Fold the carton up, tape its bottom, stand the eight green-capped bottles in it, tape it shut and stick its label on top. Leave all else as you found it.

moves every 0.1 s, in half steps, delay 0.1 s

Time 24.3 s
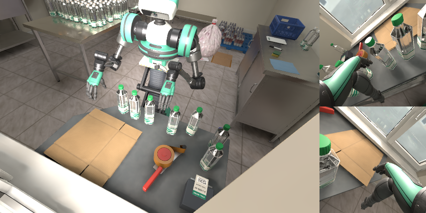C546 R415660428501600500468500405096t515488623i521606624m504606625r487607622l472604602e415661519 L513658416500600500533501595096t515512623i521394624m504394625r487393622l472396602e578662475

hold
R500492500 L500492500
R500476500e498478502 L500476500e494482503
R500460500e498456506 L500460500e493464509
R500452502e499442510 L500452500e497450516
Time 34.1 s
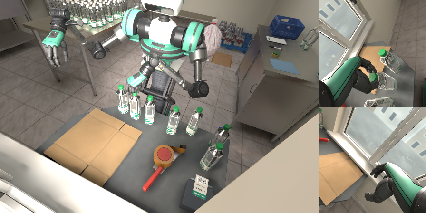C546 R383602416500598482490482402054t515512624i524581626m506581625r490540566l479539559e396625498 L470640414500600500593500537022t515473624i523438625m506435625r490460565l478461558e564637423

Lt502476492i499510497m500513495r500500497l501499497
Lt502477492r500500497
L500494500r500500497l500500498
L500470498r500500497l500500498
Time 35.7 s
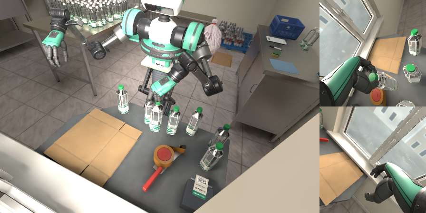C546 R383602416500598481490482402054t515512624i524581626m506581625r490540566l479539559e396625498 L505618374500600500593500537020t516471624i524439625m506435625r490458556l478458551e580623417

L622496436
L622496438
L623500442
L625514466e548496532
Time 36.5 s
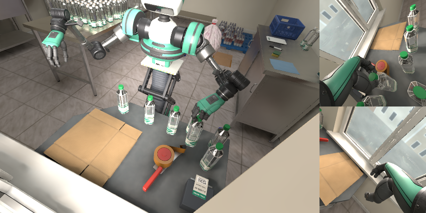C546 R383602416500598482490482402054t515512624i524581626m506581625r490540566l479539559e396625498 L553626361500600500593500537019t515471624i524439625m505435625r490457556l478458551e603621430

L526566522
L503554506t502470488
Rl500500501 L498536502
L498516502
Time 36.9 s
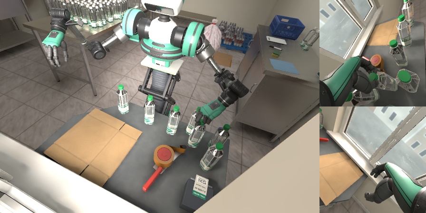C546 R383602416500598482490482402054t515512624i524581626m506581625r490540566l479539559e396625498 L559639365500600500593500537019t515471624i524439625m505434625r490457556l478458551e607627441

hold
Lt502471488i497512495
hold
hold
L498502500t501485495i499506498m501510496
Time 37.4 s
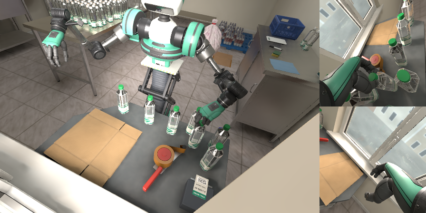C546 R383602416500598481490482402054t515512624i524581626m506581625r490540566l478539560e396625498 L559640365500600500593500537019t515471623i523439625m505434625r490457556l478458551e607628442

L500502500t501500500i501500500m500501500
Lt500501500i501499500m500499500
Lt500501500i500498500m500498500
Lt500501500i500498500m500497500
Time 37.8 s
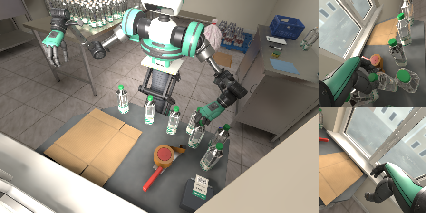C546 R383602416500598481490482402054t515512624i524581626m506581625r490540566l478539560e396625498 L559640365500600500593500537023t515474624i524438625m505433626r490457556l478458551e607628442

Lt500502500i500497500m500497500
Lt500508500i500490501m500492500r500502503l501502502
Lt500514500i500485501m501488500r500501503l501503503
Lt500516500i500486501m501489500r500502506l500502505
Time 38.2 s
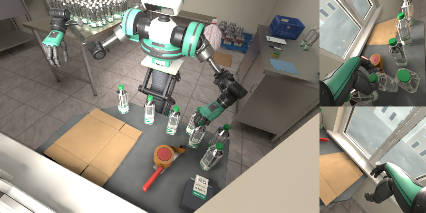C546 R383602416500598482490482402054t515512624i524581626m506581625r490540566l478539560e396625498 L559640365500600500593500537035t515479624i524431625m505427626r490458558l479460552e607628442

Lt500513500m501494500r500500504
Lt500504500r500501503l500500502
Lt500497501i499498500r500500502l501500502
Lr500500502
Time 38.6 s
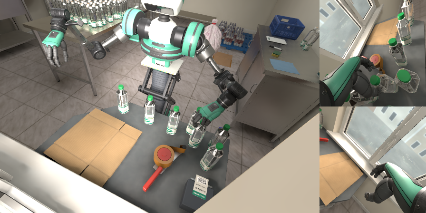C546 R383602416500598482490482402054t515512624i524581626m506581625r490540566l478539560e396625498 L559640365500600500593500537058t515493624i524420626m506419626r490459562l478461556e607628442

Lt500496500r500500502
Lr500500502l500500502
hold
L500486500r500501501
L500460500r500501501
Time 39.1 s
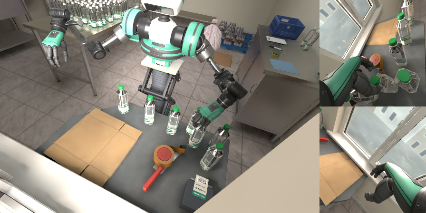C546 R383602416500598482490482402054t515512624i524581626m506581625r490540566l478539560e396625498 L559640365500600500593500537054t515488624i523419626m506419626r490459565l478461559e607628442

L485440507498500500500
L458436519496500498500
L425450532493500493500
L398470544489500491500
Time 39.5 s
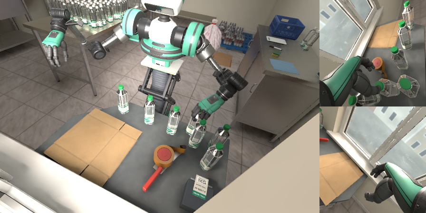C546 R383602416500598482490482402054t515512624i524581626m506581625r490540566l478539560e396625498 L554629367501600498593500537054t515488624i523419626m506419626r490460566l478461559e607625438

L383488551487500491500e479508482
L377496554487500491500e470510473
L377498552485500491500e459508462
L377498552485498491500e447506456
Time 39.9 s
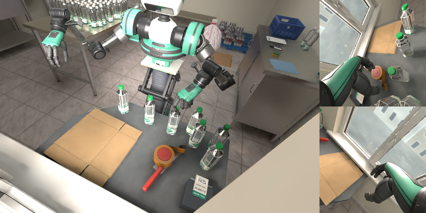C546 R383602416500598482490482402054t515512624i524581626m506581625r490540566l478539560e396625498 L528627378510599488592495538054t515488624i523419626m506419626r490460566l478461559e601625432

L377496552487498491500e430508448
L377494554487500491500e414508445
L377496554487500491500e400510448
L377496554485500491500
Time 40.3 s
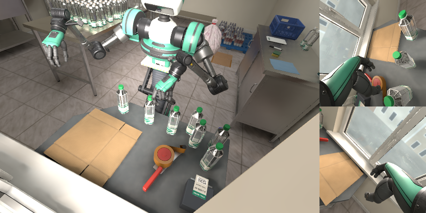C546 R383602416500598482490482402054t515512624i524581626m506581625r490540566l478539560e396625498 L507626387516597480592493539054t515488624i523419626m506419626r490460566l478461559e590626424

L377496552487500491500
L377496552487500491500
L381496556485500493500
L382496563482500497500
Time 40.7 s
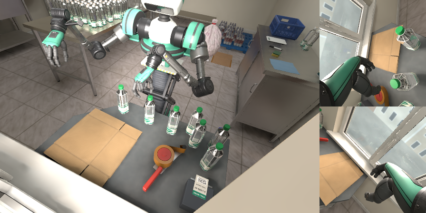C546 R383602416500598482490482402054t515512624i524581626m506581625r490540566l478539560e396625498 L483625397523593471591491540054t515488624i523419626m506419626r490460566l478461559e566626415

L390494571480502502500
L399492582475502510500
L410492593471504516500e424466496
L419492602466506523500e435434483
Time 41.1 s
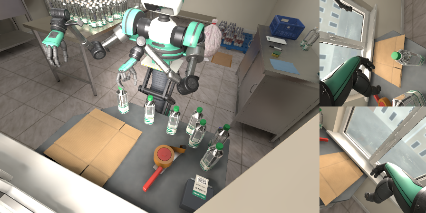C546 R383602416500598482490482402054t515512624i524581626m506581625r490540566l478539560e396625498 L461624411520588457591499541054t515488624i523419626m506419626r490460566l478461559e544623414

L437506585470506522500e451434484
L461532555483504515500e472474498
L484542525493502507500e494504505
L497528508
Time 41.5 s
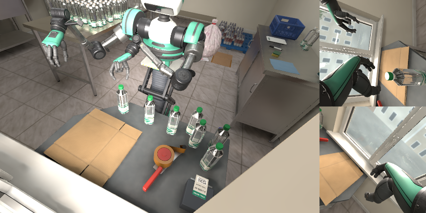C546 R383602416500598481490482402054t515512624i524581626m506581625r490540566l478539560e396625498 L449627426509581442591517537054t515488624i523419626m506419626r490460566l478461559e533613412

hold
hold
hold
L498522500t500497500i500503499m500503499
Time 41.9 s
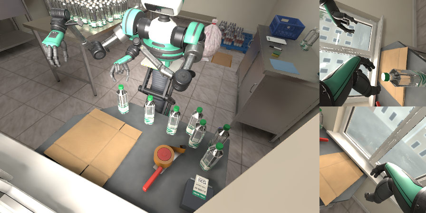C546 R383602416500598482490482402054t515512624i524581626m506581625r490540566l478539560e396625498 L449629426508581441591518536054t515488624i523419626m506419626r490460566l478461559e533614413

L498544500t500491500i500508499m500509499
L498558500t500488500i500512500m500512500
L496552500t500489500i500512500m500511500
L498534500t500490500i500511500m500511500
